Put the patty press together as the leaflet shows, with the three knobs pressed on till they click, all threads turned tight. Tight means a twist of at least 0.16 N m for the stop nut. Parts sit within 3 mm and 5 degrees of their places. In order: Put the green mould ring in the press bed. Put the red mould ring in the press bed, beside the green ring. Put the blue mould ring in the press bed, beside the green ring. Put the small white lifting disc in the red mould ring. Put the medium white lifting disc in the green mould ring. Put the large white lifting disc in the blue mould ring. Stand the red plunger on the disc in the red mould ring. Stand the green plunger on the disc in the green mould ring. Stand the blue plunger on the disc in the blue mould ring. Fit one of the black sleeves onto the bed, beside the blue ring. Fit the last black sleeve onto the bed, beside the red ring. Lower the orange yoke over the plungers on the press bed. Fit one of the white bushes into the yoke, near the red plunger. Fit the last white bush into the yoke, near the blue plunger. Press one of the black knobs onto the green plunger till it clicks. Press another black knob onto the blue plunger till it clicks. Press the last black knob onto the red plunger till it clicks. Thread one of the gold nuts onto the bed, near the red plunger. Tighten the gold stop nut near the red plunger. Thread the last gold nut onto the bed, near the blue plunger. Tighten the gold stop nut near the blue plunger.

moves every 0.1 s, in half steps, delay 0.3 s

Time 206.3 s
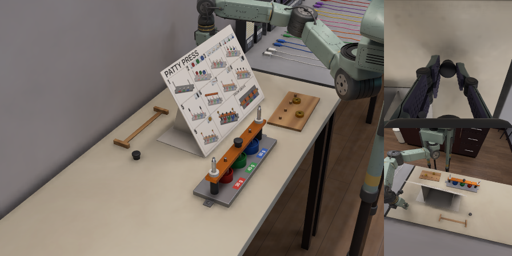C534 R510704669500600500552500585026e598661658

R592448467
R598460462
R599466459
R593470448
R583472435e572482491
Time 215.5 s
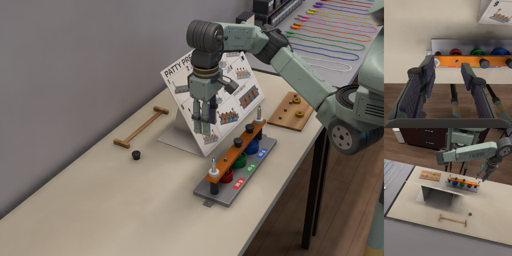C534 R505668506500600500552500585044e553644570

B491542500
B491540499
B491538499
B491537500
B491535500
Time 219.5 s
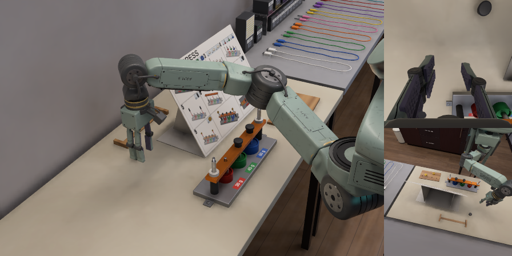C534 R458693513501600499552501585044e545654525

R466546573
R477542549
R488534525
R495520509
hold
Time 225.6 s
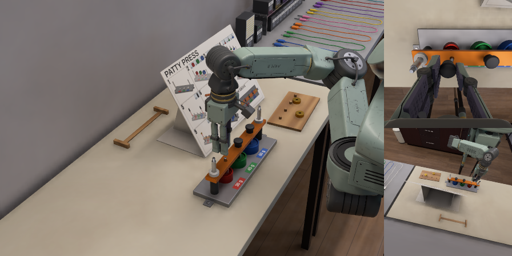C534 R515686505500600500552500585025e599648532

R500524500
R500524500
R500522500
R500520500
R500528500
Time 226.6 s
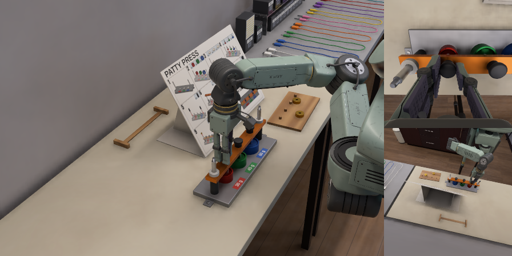C534 R517695507499600500552500585025e601653533

R500506500
R500502500
R500500500500500500510
R500498500
hold
hold
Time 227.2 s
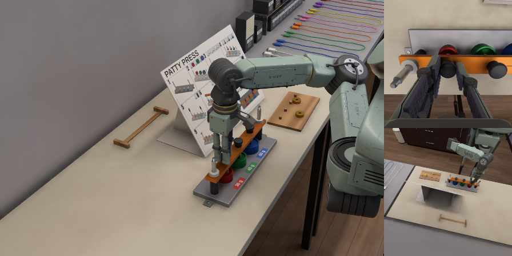C534 R517695507500600500552500585025e601653533

R500496500
R500480500
R503460503500502500508
R523444513500506500500
R548444527501512498500e548478482
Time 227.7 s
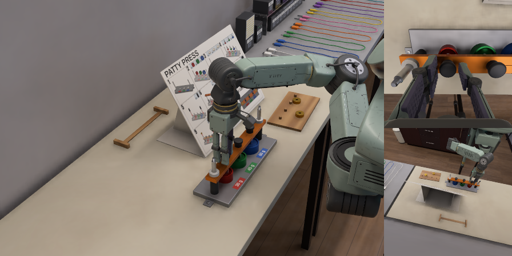C534 R517694507500600500552500585035e601653533

R570468540501516498500e574494479
R585496552500518500500e598498467
R584514560500518500500e603500460
R579518567500520500500e587510463
R575522573498522499500e572518468
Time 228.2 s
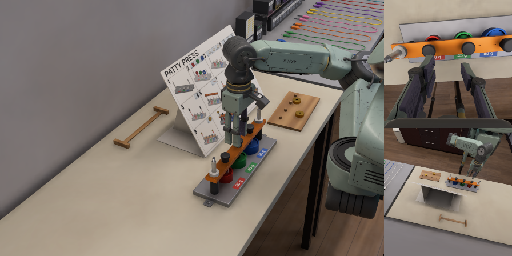C534 R526683512500600500559500581043e610649530

R569522578499524497500e564498460
R567522581501524498500e556492459
R565520583503524499500e543506471
R562522584503524499500e532518482
R560522585501524498500e527518487
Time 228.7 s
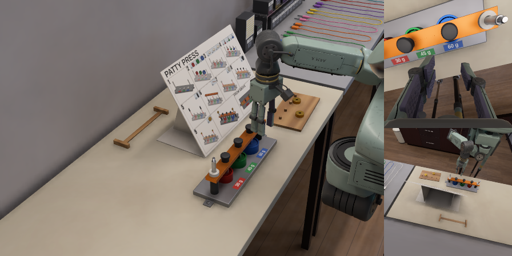C534 R549688533500600499575501566043e633650520

R561522587500524500500e521518491
R559520587502524501500
R558522589503524499500
R557522586501522498500
R557522586501520498500
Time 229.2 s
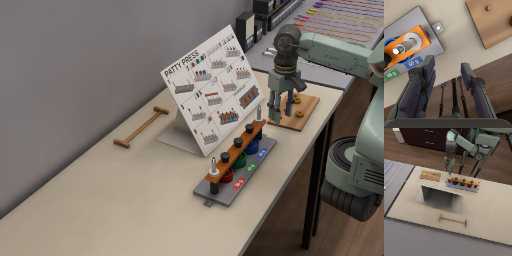C534 R565694555499600499588501548043e642654514

R558524589503520499500
R554528583503518499500
R545530573502514501500
R532532551502510501500
R515530527
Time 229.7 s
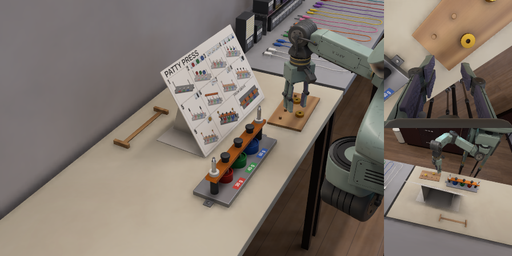C534 R581700579500600499596500530043e643658516

R504520512503502499500
hold
hold
hold
R496516499
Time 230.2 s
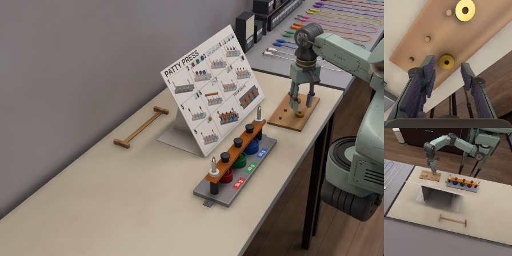C534 R587707588500600500597500523043e641663518

R495534496
R497538497
R498528499
R500516500
hold
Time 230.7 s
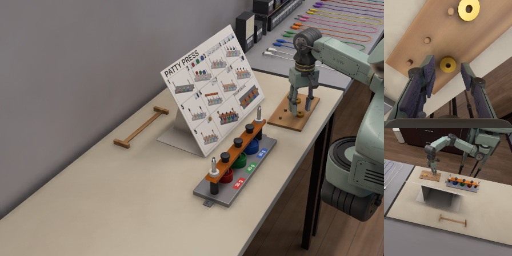C534 R587711588500600500597500523043e642664518

hold
R500500500500500500482
hold
hold
hold
hold
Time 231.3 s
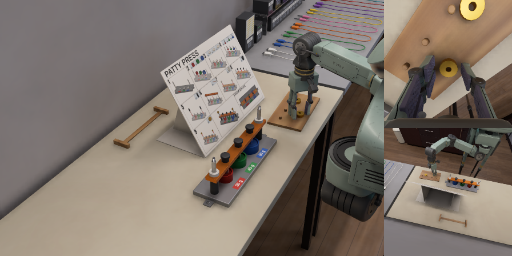C534 R587714588500600500597500523042e642666518

hold
R500498500500500500496
hold
hold
hold
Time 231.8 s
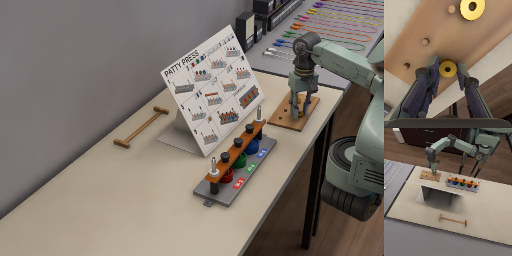C534 R587714588500600500597500523028e642666518

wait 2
R500480500
R497458497500498500500
R485438477500494500500
R470428454500490500500
R457436434500486500500
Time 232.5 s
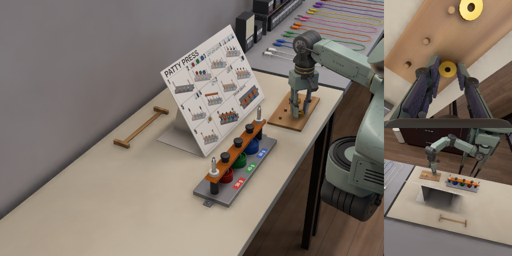C534 R587711588500600500597500524028e642665518

R448448418498482499500
R444464412498482499500
R442470411498482499500
R439472408497480501500e496476494
R437472407497478501500
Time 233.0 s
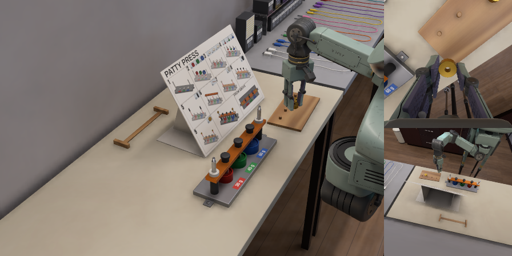C534 R576695572500600501594499535028e643657515

R437472407497478501500
R440472411497478501500
R439472408497478501500
R437472407500478500500e468472511
R434474409500478500500e461468513
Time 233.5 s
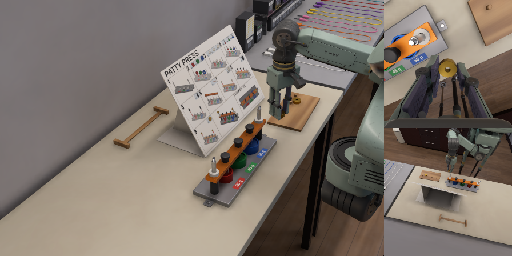C534 R561688548500600500585499552028e641651514

R435474413497478501500e453468516
R433474412497478501500e442480527
R432474414497478501500e429496539
R427474416497478501500e416496541
R423476421498480499500e405490536
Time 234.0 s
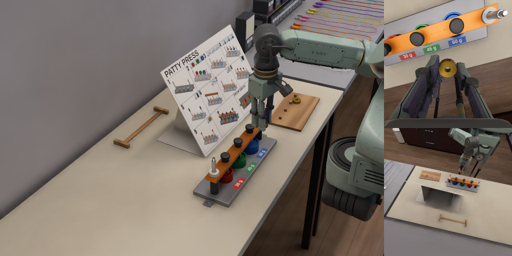C534 R544680524500600501573499568028e632643517

R420478424500482500500e394490532
R415482431499484502500e396482520
R411488436499484502500e399472506
R414498444499486502500e406472499
R443514465499492502500
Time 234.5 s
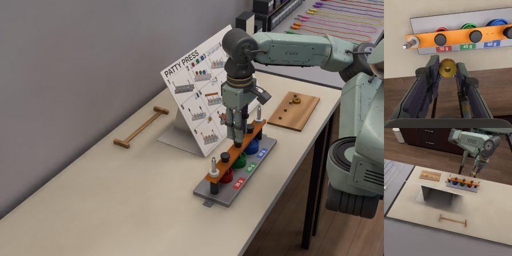C534 R526675505501600501561499579028e609641527

R470526482499496502500
R491522496
hold
hold
hold
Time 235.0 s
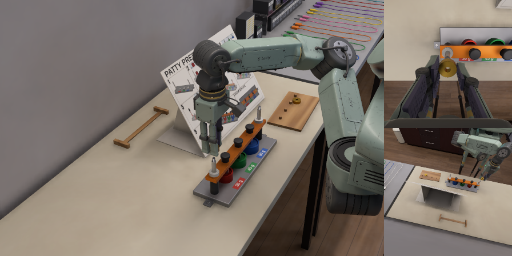C534 R508677492500600500552500585028e589636527

R502510501
R503522499
R503524499
R500520500
R499518502
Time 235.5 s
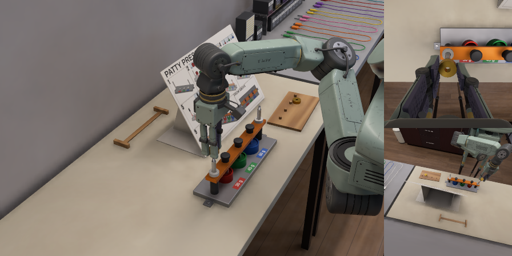C534 R508679493500600500552500585028e589637528

R500514500
R500508500
hold
hold
R500502500500544500500e499504502
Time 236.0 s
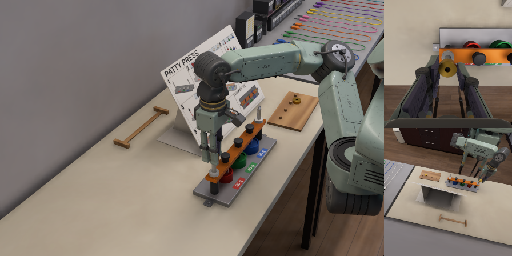C534 R508683493500600500552500585028e589640529

R500502500500590500500e496510505
R500502500500610500500e496510505
R500502500500614500500e503496497
R500502500500612500500e503494497
R500502500500612500500e502500501
R500502500500610500500e502500501
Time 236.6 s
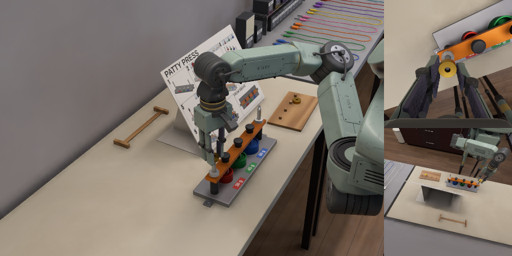C534 R508683493500600500588500548028e589641530

R500502500500612500500e502500501
R500502500500612500500e499504502
R501502503500612500500e499508504
R501502503500610500500e500502500
R501502503500612500500e501498498
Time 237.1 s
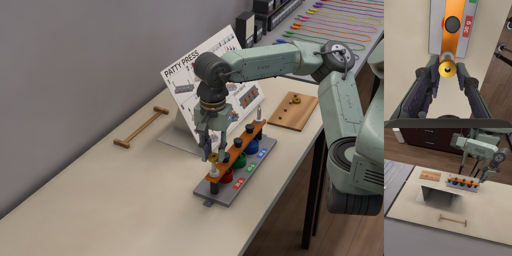C534 R508683492500600500587500450028e589640529

R501502503500614500500e501498498
R501502503501612498500e501494496
R501502503501612498500e501496498
R502502501501610498500e499502502
R502502501500610500500e499504502
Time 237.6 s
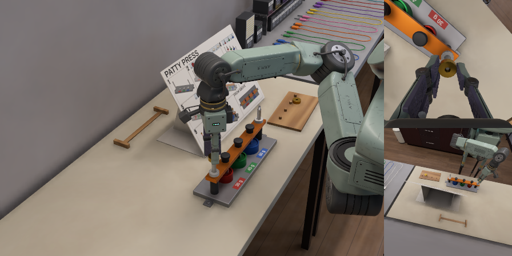C534 R508683492500600500502500400028e589640530

R502502501501614498500e500500500
R502502501501610498500e500500500
R504502501501612498500e499506504
R504502501501610498500e497506503
R504502501501610498500e503492497
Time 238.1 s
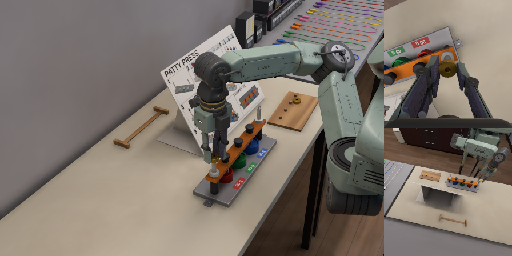C534 R508684492500600500416499446028e589640529

R502502501501610498500e511474487
R502502501501604498500e508480490
R502502501500566500500
hold
hold
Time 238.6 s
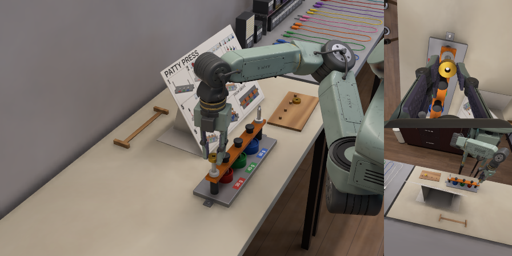C534 R508684493500600500411500545027e590638529

R502502501501500498500
R500500500500500500500
hold
hold
hold
R500500500500500500510
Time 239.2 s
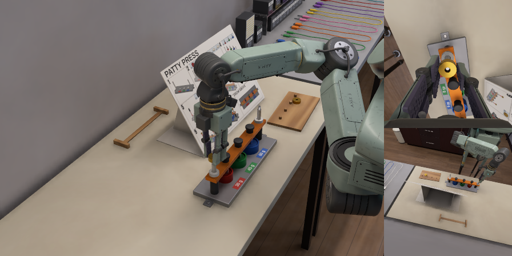C534 R508684493500600500427500569027e590637528

R500500500500500500507
hold
hold
R500500500500496500500
R502500501501464498500
R502502501501422498500
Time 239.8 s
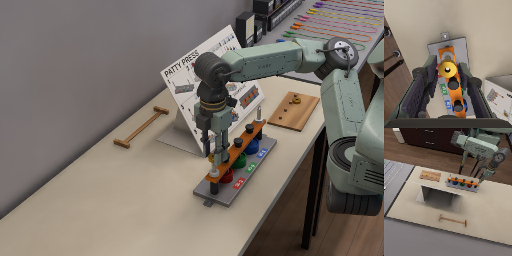C534 R508684493499600500427500569035e590637528

R502502501500396500500e471564530
R500502500500390500500
R501500498500388500500e482532513
R501500498500392500500e495506502
R502500501500390500500e498500499
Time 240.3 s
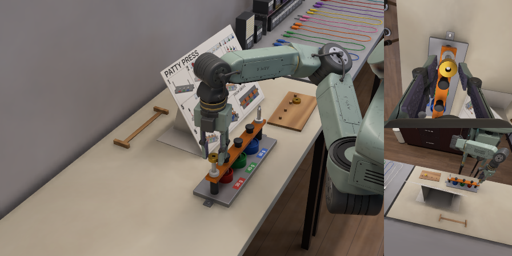C534 R508684493500600500404500528035e587644532

R500500500500390500500e501496498
R500500500500392500500e498500499
R500500500500390500500e497504501
R500500500500390500500e501496498
R500500500500390500500e500500500
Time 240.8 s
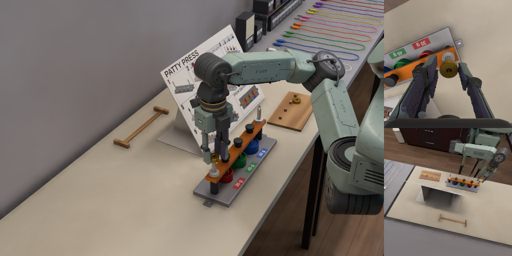C534 R509684493500600500426500433035e585649533

R500500500500392500500e497502501
R500500500500388500500e501496498
R500500500500390500500e506490496
R500500500500392500500e499504502
R500500500500390500500e497504501
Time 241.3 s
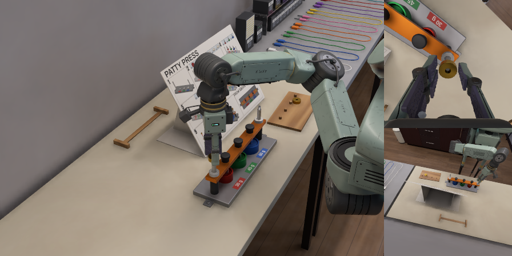C534 R509684492500600500507500400035e585649534

R500500500500390500500e503496499
R502500501500392500500e500502500
R500500500500390500500e499502502
R500502500500390500500e503496499
R500500500500390500500e497502501
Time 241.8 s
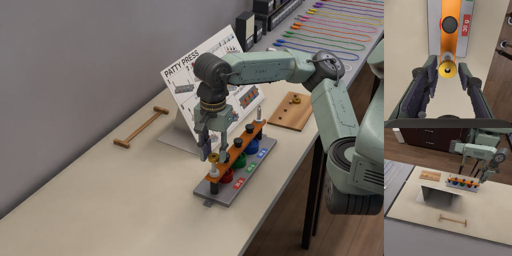C534 R509684493500600500592500462035e585649533

R500500500500390500500e497504501
R500500500500392500500e503494497
R500500500500392500500e500502500
R500500500500390500500e497504501
R500500500500390500500e492514505
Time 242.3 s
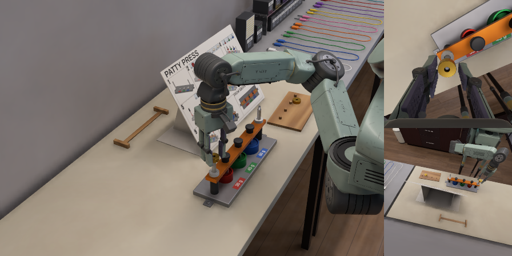C534 R509684492500600500587500550035e585649534

R500500500500394500500e495508502
R500500500500426500500
Re500500500
R500500500500494500500
R500500500500500500490
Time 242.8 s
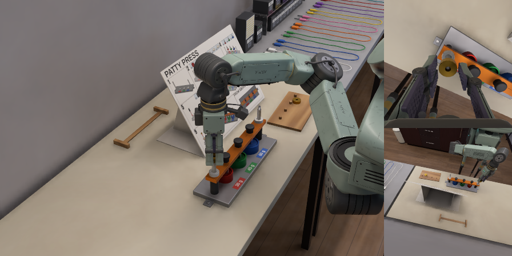C534 R509684492500600500504500600035e584651534

hold
R500500500
hold
hold
hold
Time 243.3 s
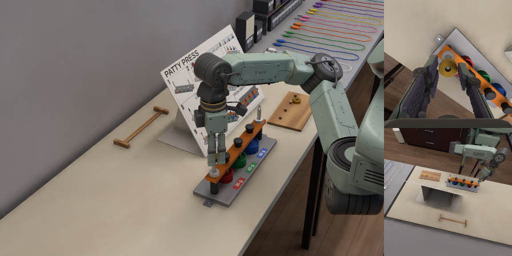C534 R509684493500600500481500598032e584651534

R500500500500544500500
R500500500500590500500e527450480
R500500500500608500500
R500500500500610500500e520456480
R500500500500612500500e510478491
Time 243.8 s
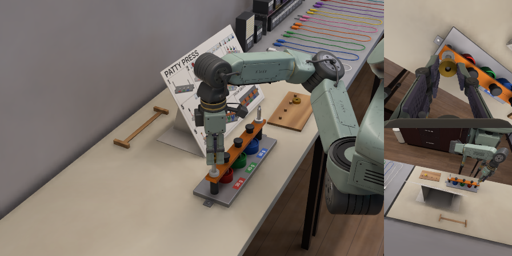C534 R509684492500600500503500600028e585649534

R501500503500608500500e503494497
R501500503501608498500e497504501
R501500503501610498500e501496498
R501500503500612500500e503494497
R504500501500612500500e502502501
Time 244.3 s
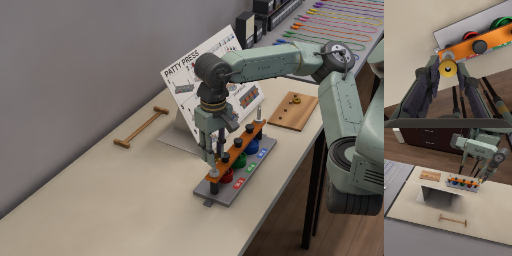C534 R508684492500600500586500552028e589640530

R504500501501610498500e497506503
R504500501501608498500e497502501
R504500501501608498500e500498500
R504500501501610498500e503496499
R504500501501610498500e503496497
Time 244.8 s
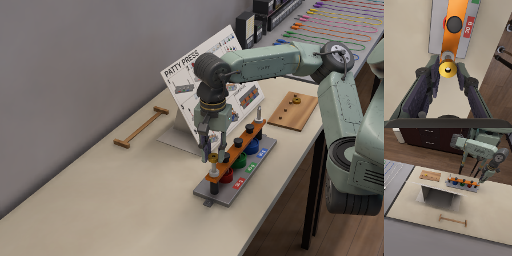C534 R508684492500600500589500454027e589641530

R504500500501612498500e503498499
R504500500501610498500e499504502
R504500500501610498500e497506503
R504500500501610498500e499502502
R504500500501610498500e500498500
